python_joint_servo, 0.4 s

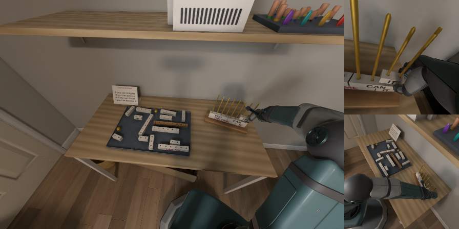R joints -5 28 102 11 22, 671 86 853, 5 23 -97, 98 -21 0, 20, tips 15 28 124, 24 64 126, 6 62 125. Torso joints 487. Base. Head 35 49. Camera 4 218 1437, 54 38 -75, 58 -81 0
arm.servo_j([-0.096, 0.496, 1.776, 0.189, 0.388])
arm.gripper.move(0.020)
arm.move_thumb(0.015, 0.028, 0.124)
arm.move_index(0.024, 0.064, 0.126)
arm.move_middle(0.006, 0.062, 0.125)
torso.move(0.487)
base.move(0.000, 0.000, 0.000)
head.move(0.619, 0.848)

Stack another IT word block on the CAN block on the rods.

arm.servo_j([-0.096, 0.494, 1.775, 0.191, 0.388])
arm.gripper.move(0.036)
arm.move_thumb(0.015, 0.021, 0.124)
arm.move_index(0.024, 0.073, 0.125)
arm.move_middle(0.006, 0.071, 0.125)
